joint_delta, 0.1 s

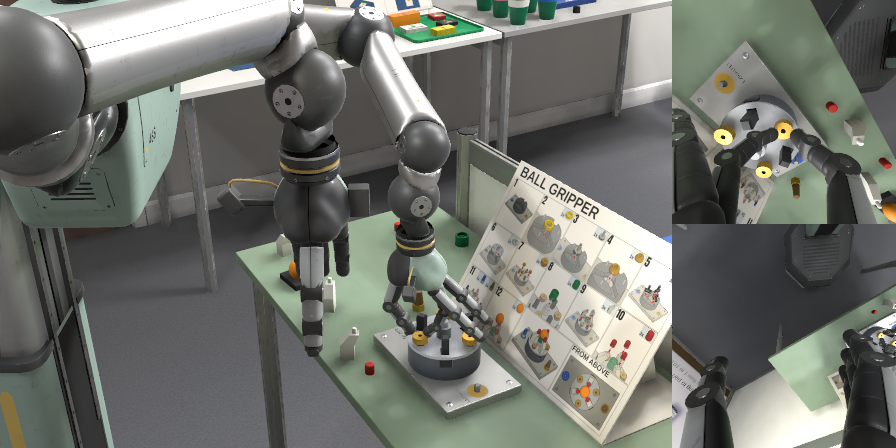R joints 151 62 -130 138 -82 29 69, 361 -303 396, 0 0 -100, 0 100 0, 126, tips 0 -75 145, 23 74 147, 0 74 147, -23 74 147. L joints 80 22 -105 96 -72 -13 150, 481 82 96, 3 1 -100, -97 24 -3, 12, tips 0 16 145, 23 -101 130, 0 -14 147, -23 -103 129. Torso joints 810. Base. Camera 440 -1092 897, -6 88 -46, 100 5 -4

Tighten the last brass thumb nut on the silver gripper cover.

R499500500500500500500500i500500500 L470506533490481476693499t500500500i500499499m500500500r500500500 B500500500
